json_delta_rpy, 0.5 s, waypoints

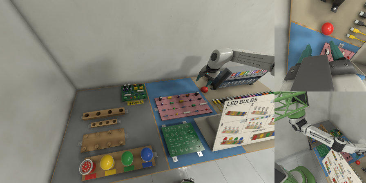R 670 -542 98, 2 -13 -99, -99 -11 0, 65. Base. Camera 506 152 616, 53 -35 -77, -55 -83 0

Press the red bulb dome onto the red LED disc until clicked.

{"arm": {"position": {"x": -33.5, "y": -40.4, "z": -32.8}, "rotation": {"roll": -0.4, "pitch": 0.3, "yaw": -0.2}}}
